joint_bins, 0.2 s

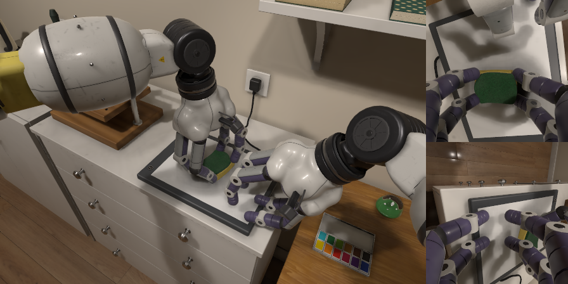R joints 92 41 -93 81 117 -63 -48, 842 -199 56, 8 57 -82, 13 81 57, 29, tips 29 -27 234, 29 27 234, -29 27 234, -29 -28 235. L joints 94 -7 -92 35 -83 81 -162, 930 -77 54, 11 -14 -98, -90 40 -16, 62, tips 30 41 235, 29 -46 235, -29 -47 235, -29 45 235. Torso joints 569. Camera 439 -257 585, 70 27 -66, 37 -93 1

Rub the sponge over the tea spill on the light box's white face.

128 128 128 128 128 128 128 47 128 128 128 128 128 128 128 128 128 128 128 128 128 128 128 128 128 128 128 58 128 128 128 128 128 128 128 128 128 128 128 128 128
